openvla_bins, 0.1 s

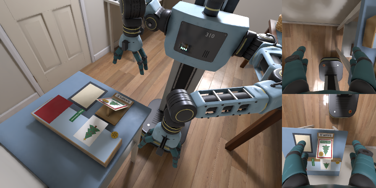R -46 -127 605, -9 66 75, 89 39 -24, 112, tips 19 -66 131, 19 66 131, -19 66 131, -19 -66 131. L 64 200 507, -17 77 62, -88 -40 25, 112, tips 19 66 131, 19 -66 131, -19 -66 131, -19 66 131. Base. Camera 605, 9 -66 -75

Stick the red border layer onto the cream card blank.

128 128 128 128 128 128 255 128 128 128 128 128 128 128 128 128 128 128 128 117 134 133 120 125 131 255 128 128 128 128 128 128 128 128 128 128 128 128 128 128 128
